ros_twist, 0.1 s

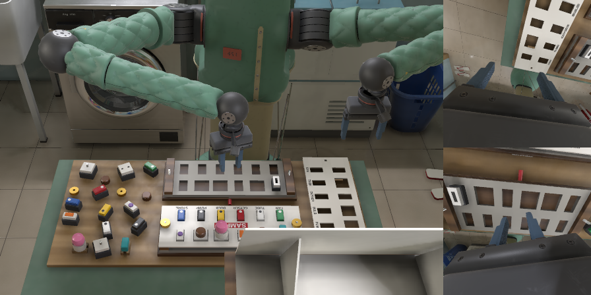R 655 -25 94, 0 0 -100, 38 -93 0, 38. L 592 342 181, 0 0 -100, 7 -100 0, 90. Base. Camera 1801 -2 1232, -73 -3 -68, -6 100 2

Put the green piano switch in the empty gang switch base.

right_twist: {linear: {x: -0.034, y: -0.269, z: -0.001}, angular: {x: 0.00, y: 0.03, z: 0.63}}
right_gripper: {position: 0.040}
left_twist: {linear: {x: 0.000, y: 0.000, z: 0.000}, angular: {x: 0.00, y: 0.00, z: 0.00}}
left_gripper: {position: 0.090}
cmd_vel: {linear: {x: 0.000, y: 0.000}, angular: {z: 0.00}}
